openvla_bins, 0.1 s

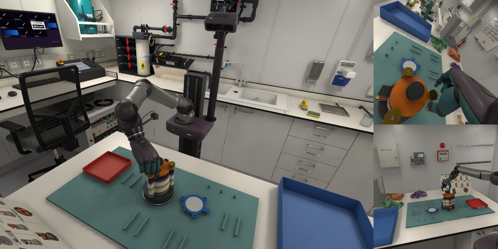R -132 174 669, -6 88 47, 71 37 -60, 25, tips 15 19 124, 15 74 125, 6 44 74, -10 40 66, -22 39 60. Base. Camera 661, 6 -88 -47

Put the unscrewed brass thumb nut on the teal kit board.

127 128 128 127 147 138 59 128 130 128 128 125 128 128 128 128 128 128 128 128 128 128 128 128 128
